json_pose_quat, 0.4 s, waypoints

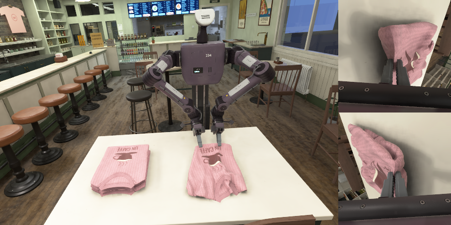R 458 -45 73, 69 13 -71, -71 -5 -70, 3. L 450 68 73, 70 -4 -71, 71 5 70, 7. Base. Camera 1433 -131 752, -90 -8 -42, -6 100 -7
{"right": {"position": [0.458, -0.045, 0.073], "rotation": [0.305, -0.686, 0.620, -0.229], "gripper": 0.003}, "left": {"position": [0.450, 0.068, 0.073], "rotation": [0.287, 0.642, 0.666, 0.248], "gripper": 0.007}, "base": [0.000, 0.000, 0.000]}

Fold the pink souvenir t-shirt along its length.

{"right": {"position": [0.413, -0.049, 0.036], "rotation": [0.308, -0.685, 0.619, -0.230], "gripper": 0.001}, "left": {"position": [0.404, 0.064, 0.036], "rotation": [0.290, 0.641, 0.664, 0.253], "gripper": 0.005}}
